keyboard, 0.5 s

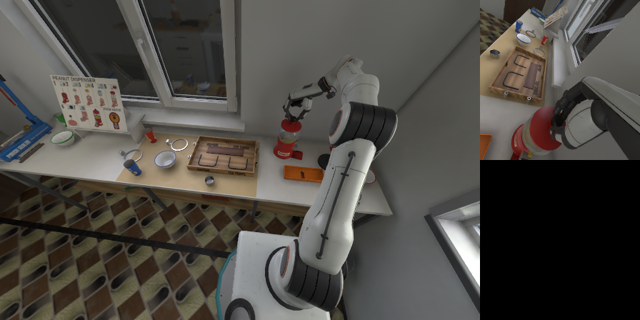R 286 531 701, 0 100 -1, -87 1 50, 22, tips 21 44 176, 33 89 177, 9 87 178, -14 57 86, -30 57 78. Base. Camera 1589, 0 79 62, 100 0 0

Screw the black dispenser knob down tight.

> f1 e38 x15 thumb 0 1 -1 index 0 -1 0 ring 0 1 -5 little -1 2 -5
